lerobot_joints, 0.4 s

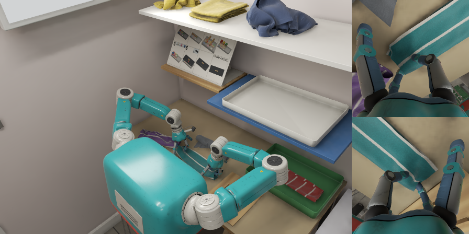R joints 94 35 -83 111 -93 65 13, 382 2 33, 3 25 -97, -13 -96 -25, 21, tips 0 -13 123, 89 0 114, 0 22 122, -88 0 115. L joints 85 77 -85 128 -87 62 -9, 386 231 36, 4 -21 -98, 22 -95 21, 14, tips 0 12 123, 87 0 115, 0 -15 122, -88 0 115. Torso joints 304. Base. Camera -386 -703 1153, 50 63 -59, 74 -67 -8
{"right_j1.pos": 93.9, "right_j2.pos": 35.4, "right_j3.pos": -83.2, "right_j4.pos": 111.3, "right_j5.pos": -93.5, "right_j6.pos": 65.2, "right_j7.pos": 13.4, "right_grip.pos": 17, "right_thumb_x.pos": 0.0, "right_thumb_y.pos": -12.9, "right_thumb_z.pos": 122.5, "right_index_x.pos": 89.1, "right_index_y.pos": 0.0, "right_index_z.pos": 114.5, "right_middle_x.pos": 0.0, "right_middle_y.pos": 21.7, "right_middle_z.pos": 121.8, "right_ring_x.pos": -87.7, "right_ring_y.pos": 0.0, "right_ring_z.pos": 115.1, "left_j1.pos": 85.4, "left_j2.pos": 76.8, "left_j3.pos": -84.7, "left_j4.pos": 127.8, "left_j5.pos": -87.2, "left_j6.pos": 62.3, "left_j7.pos": -9.4, "left_grip.pos": 11, "left_thumb_x.pos": 0.0, "left_thumb_y.pos": 12.4, "left_thumb_z.pos": 122.9, "left_index_x.pos": 87.2, "left_index_y.pos": 0.0, "left_index_z.pos": 115.2, "left_middle_x.pos": 0.0, "left_middle_y.pos": -15.2, "left_middle_z.pos": 122.1, "left_ring_x.pos": -87.9, "left_ring_y.pos": 0.0, "left_ring_z.pos": 114.6, "t1.pos": 304.4, "forward.pos": 0.0, "left.pos": 0.0, "turn_left.pos": 0.0}

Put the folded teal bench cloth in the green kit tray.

{"right_j1.pos": 94.0, "right_j2.pos": 36.7, "right_j3.pos": -82.9, "right_j4.pos": 112.3, "right_j5.pos": -93.0, "right_j6.pos": 65.4, "right_j7.pos": 13.0, "right_grip.pos": 29, "right_thumb_x.pos": 0.0, "right_thumb_y.pos": -24.6, "right_thumb_z.pos": 123.1, "right_index_x.pos": 94.0, "right_index_y.pos": 0.0, "right_index_z.pos": 110.2, "right_middle_x.pos": 0.0, "right_middle_y.pos": 24.5, "right_middle_z.pos": 123.2, "right_ring_x.pos": -96.2, "right_ring_y.pos": 0.0, "right_ring_z.pos": 108.2, "left_j1.pos": 85.0, "left_j2.pos": 79.0, "left_j3.pos": -84.4, "left_j4.pos": 128.3, "left_j5.pos": -86.2, "left_j6.pos": 62.4, "left_j7.pos": -11.2, "left_grip.pos": 29, "left_thumb_x.pos": 0.0, "left_thumb_y.pos": 24.8, "left_thumb_z.pos": 122.9, "left_index_x.pos": 96.4, "left_index_y.pos": 0.0, "left_index_z.pos": 108.4, "left_middle_x.pos": 0.0, "left_middle_y.pos": -25.4, "left_middle_z.pos": 123.1, "left_ring_x.pos": -95.7, "left_ring_y.pos": 0.0, "left_ring_z.pos": 108.6, "t1.pos": 304.5, "forward.pos": -0.1, "left.pos": 0.0, "turn_left.pos": 0.0}
